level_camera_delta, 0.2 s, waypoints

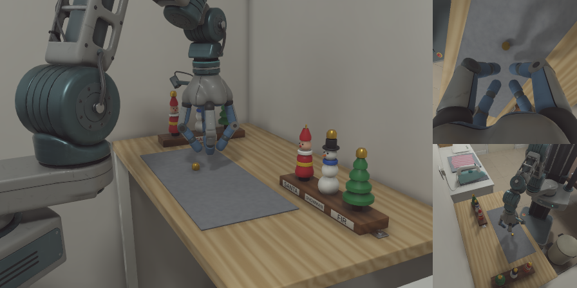R -23 294 946, 1 100 0, 99 0 10, 30, tips 0 -24 157, 24 0 157, 0 24 157, -24 0 157. Camera 370, -1 30 95, 100 2 0

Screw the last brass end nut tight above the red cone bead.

R476518521500479501500t500500500i500500500m500500500r500500500
